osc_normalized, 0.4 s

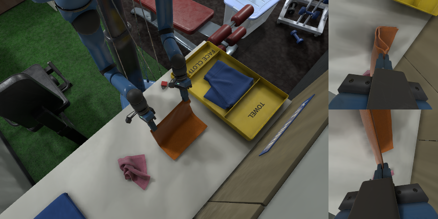R 464 -259 175, 53 -6 -85, 85 1 53, 6. L 465 -12 174, 51 -24 -82, 86 7 51, 4. Base. Camera 783 -437 1206, -31 26 -91, 70 71 -4

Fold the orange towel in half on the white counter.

[-0.185, 0.002, -0.233, -0.032, -0.005, -0.009, 0.84, -0.188, -0.003, -0.236, -0.013, -0.019, -0.001, 0.96, 0.000, 0.000, 0.000]
